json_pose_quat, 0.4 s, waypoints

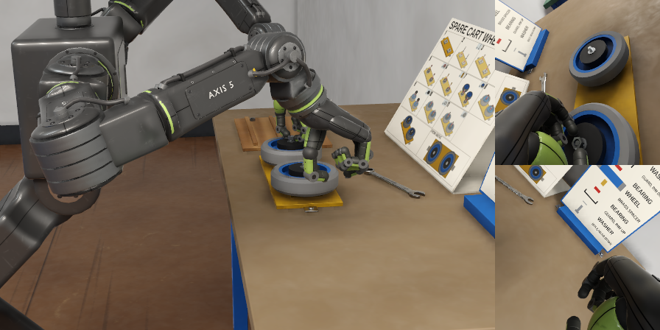R 425 -365 120, 0 0 -100, 96 27 0, 13, tips 18 27 107, 17 67 107, 7 43 74, -10 40 66, -22 39 59. L 428 102 48, 0 0 -100, -50 87 0, 8, tips 18 -30 107, 18 -64 108, 6 -43 74, -10 -40 66, -22 -40 59. Base. Camera 200 -1458 508, 8 95 -31, 100 -9 -2
{"right": {"position": [0.425, -0.365, 0.120], "rotation": [0.002, -0.604, -0.797, 0.002], "gripper": 0.013, "thumb": [0.018, 0.027, 0.107], "index": [0.017, 0.067, 0.107], "middle": [0.007, 0.043, 0.074], "ring": [-0.010, 0.040, 0.066], "little": [-0.022, 0.039, 0.059]}, "left": {"position": [0.428, 0.102, 0.048], "rotation": [0.002, 0.258, -0.966, 0.001], "gripper": 0.008, "thumb": [0.018, -0.030, 0.107], "index": [0.018, -0.064, 0.108], "middle": [0.006, -0.043, 0.074], "ring": [-0.010, -0.040, 0.066], "little": [-0.022, -0.040, 0.059]}, "base": [0.000, 0.000, 0.000]}

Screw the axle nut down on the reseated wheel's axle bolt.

{"right": {"rotation": [0.001, -0.604, -0.797, 0.002], "gripper": 0.014, "thumb": [0.017, 0.027, 0.106], "little": [-0.021, 0.039, 0.060]}, "left": {"position": [0.427, 0.104, 0.048], "rotation": [0.003, 0.485, -0.875, -0.002], "index": [0.017, -0.063, 0.108], "middle": [0.006, -0.044, 0.074], "little": [-0.022, -0.040, 0.060]}}
